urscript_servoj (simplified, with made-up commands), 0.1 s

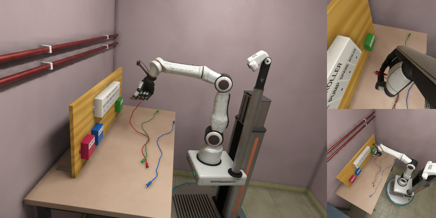R joints 21 -4 94 -33 78 78, 588 -204 238, 55 27 -79, -21 -87 -45, 0, tips 25 50 155, 27 78 156, 9 64 89, -14 61 80, -31 59 73. Torso joints 310. Base. Camera 655 1225 757, -18 -91 -37, -98 15 12
servoj([0.3608, -0.0718, 1.6410, -0.5795, 1.3683, 1.3612])
rq_move(255)
set_thumb([0.025, 0.050, 0.155])
set_index([0.027, 0.078, 0.156])
set_middle([0.009, 0.064, 0.089])
set_ring([-0.014, 0.061, 0.080])
set_little([-0.031, 0.059, 0.073])
set_torso([0.310])
set_base([0.000, 0.000, 0.0000])

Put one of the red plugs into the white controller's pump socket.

servoj([0.1782, -0.0594, 1.6343, -0.8553, 1.4415, 1.5674])
set_thumb([0.026, 0.061, 0.150])
set_index([0.028, 0.069, 0.152])
set_middle([0.009, 0.064, 0.090])
set_little([-0.030, 0.059, 0.073])
